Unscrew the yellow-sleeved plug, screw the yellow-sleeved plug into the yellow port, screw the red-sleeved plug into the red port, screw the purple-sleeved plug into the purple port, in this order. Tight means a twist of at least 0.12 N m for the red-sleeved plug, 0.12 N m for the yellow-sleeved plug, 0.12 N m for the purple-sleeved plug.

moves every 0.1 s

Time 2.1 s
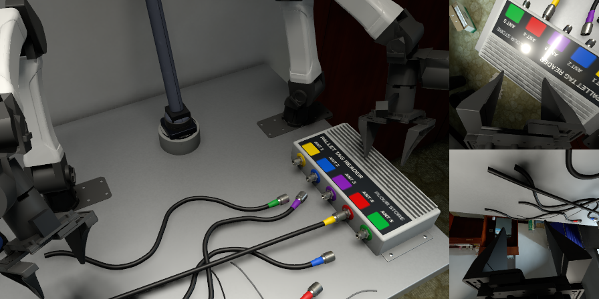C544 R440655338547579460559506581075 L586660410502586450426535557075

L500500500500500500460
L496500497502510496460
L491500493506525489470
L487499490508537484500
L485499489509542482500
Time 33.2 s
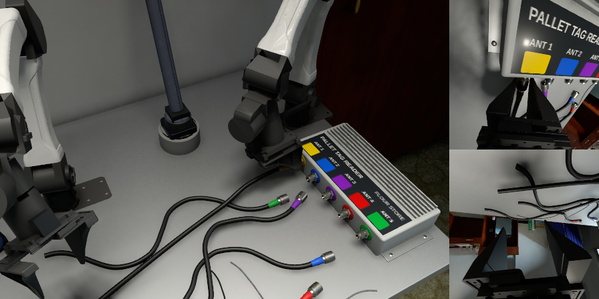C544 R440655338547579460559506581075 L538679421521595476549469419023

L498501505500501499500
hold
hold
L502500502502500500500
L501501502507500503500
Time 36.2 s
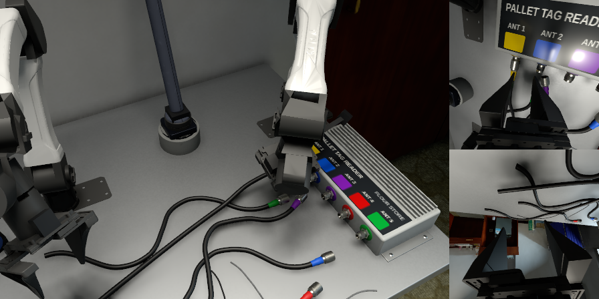C544 R440655338547579460559506581075 L539671411494595532548531418036

L501501443488496491500
L500503443488496491500
L500503444488495490500
L501503445488495490500
L502503446489495491500
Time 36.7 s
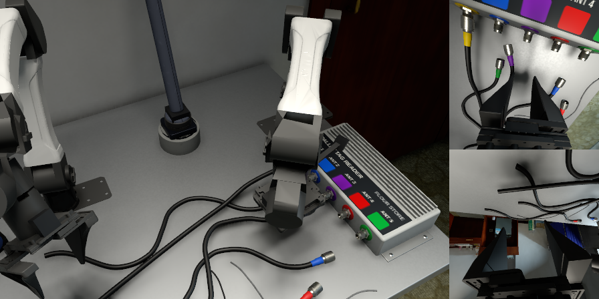C544 R440655338547579460559506581075 L539671387506599515556509417036

L502503448490494491500
L501503447489494491500
L502503447489494491500
L502504451489494492500
L502506458490494493500
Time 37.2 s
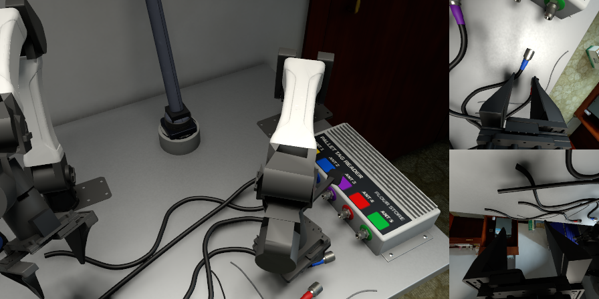C544 R440655338547579460559506581075 L540673359520598495563483424036

L502510471493495494500
L501514484496496496500
L501511495499498498500
L501503498499499499500
L500499498
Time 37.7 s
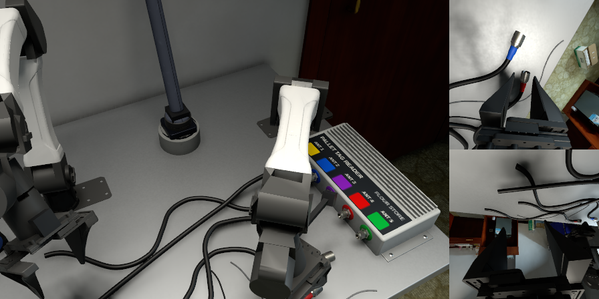C544 R440655338547579460559506581075 L540677351525596489565475429036

hold
L500500499
L502505496
L504511494499499499500
L504515494
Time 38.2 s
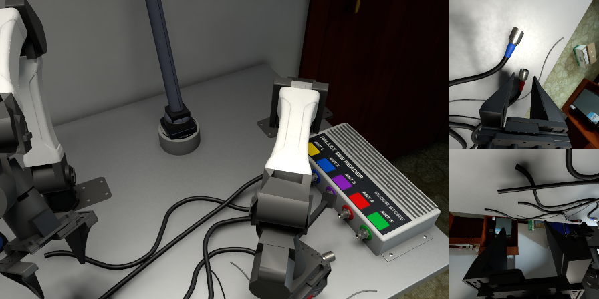C544 R440655338547579460559506581075 L541679350525596488566474429036

L504516496500500499500
L504513498
L503509499
L502505499
hold
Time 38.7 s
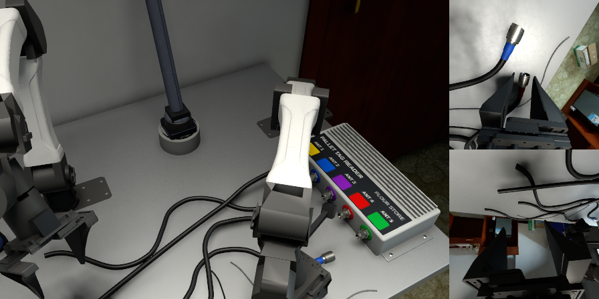C544 R440655338547579460559506581075 L542683349526596488566474430036

hold
L501501499500501499464
hold
hold
hold
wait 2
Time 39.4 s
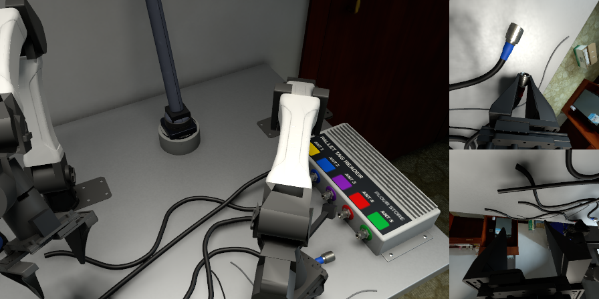C544 R440655338547579460559506581075 L542683349526596488566473429019

L502485500499501499500
L502469502498502498500
L503457505494504496500
L505455511491506493500
L508463522487508491500
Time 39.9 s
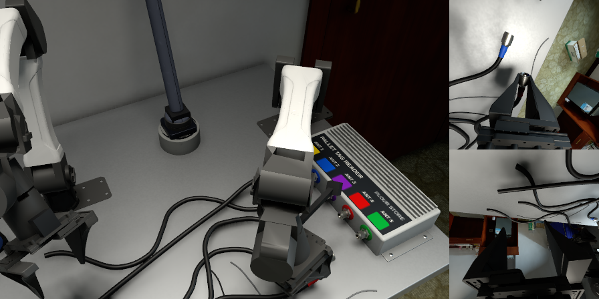C544 R440655338547579460559506581075 L543669352530593480560465428019

L511476533485509489500
L513488542485508489500
L514496546485507488500
L514504545484506488500
L513512542484506487500
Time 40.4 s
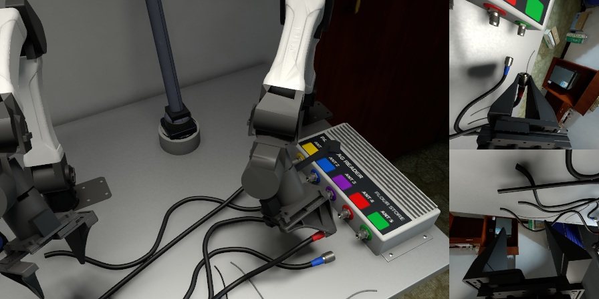C544 R440655338547579460559506581075 L548667371542579455544439434019

L513522536486505488500
L514527529488503489500
L515522522491502491500
L516514516496502493500
L513507511500502495500
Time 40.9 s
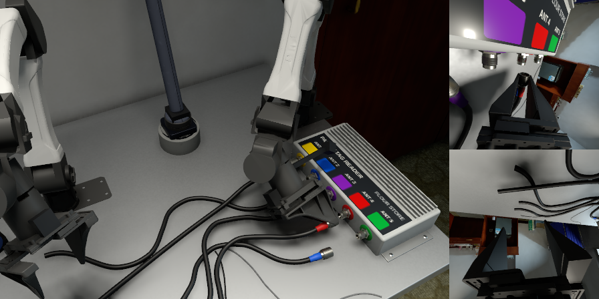C544 R440655338547579460559506581075 L554675382549564441533424445019

hold
hold
hold
L501498501
L502497503500500498500
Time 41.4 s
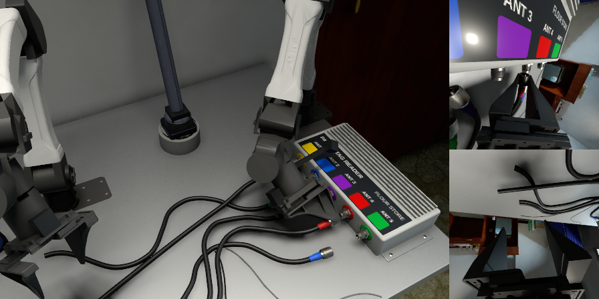C544 R440655338547579460559506581075 L555676383550564442532424444019

L504497503
L505498502
L504499502
L504499502501500499500
L504498502
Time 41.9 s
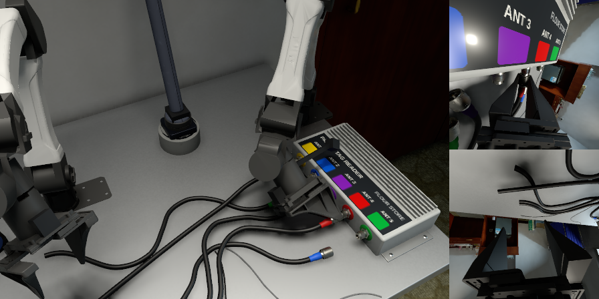C544 R440655338547579460559506581075 L556676384550564442532424444019

hold
hold
L502499502500500499500
L502499502500500501500
L503499502500500501500
L504499503501500501500
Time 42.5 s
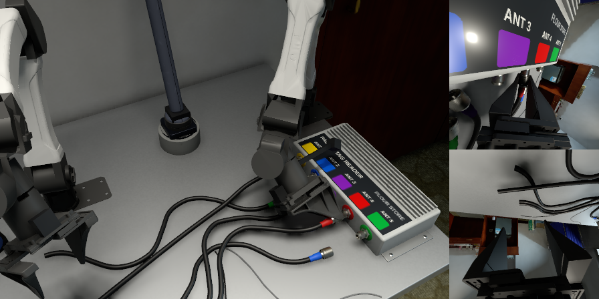C544 R440655338547579460559506581075 L557676384549564441534424445019

L505500505507500503500
L505501506514500505500
L504502505520501506500
L504501506521501506500
L503501506521501507500
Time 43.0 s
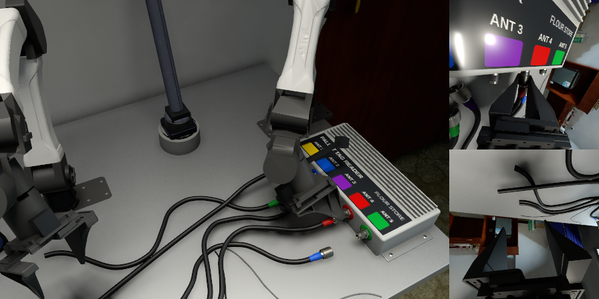C544 R440655338547579460559506581075 L557676384541579453541439432019

L503501506520501506500
L503500506514500503500
L503500506508500500500
hold
hold
